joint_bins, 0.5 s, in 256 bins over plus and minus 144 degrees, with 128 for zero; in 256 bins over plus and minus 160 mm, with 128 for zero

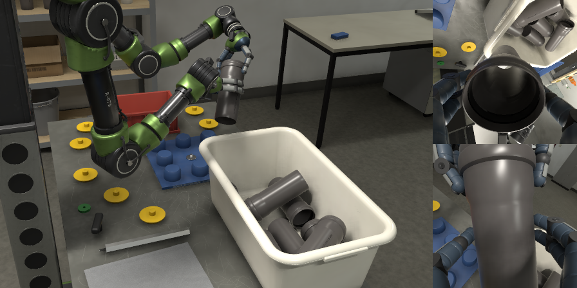R joints -26 2 118 36 -77 50, 558 76 378, 82 38 -43, 54 -74 39, 72, tips 0 -45 145, 12 44 147, -12 44 147. L joints 10 32 82 78 -102 153, 587 120 422, -38 -63 -67, 54 -74 39, 75, tips 0 46 145, 12 -47 147, -12 -46 147. Torso joints 715. Base. Camera -37 -1298 1038, 32 80 -50, 93 -35 4

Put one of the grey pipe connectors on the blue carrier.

130 122 139 128 123 133 220 128 114 128 128 142 127 128 142 127 130 128 129 124 125 123 122 128 128 128 128 128 128 128 128 128 128 128 128 128
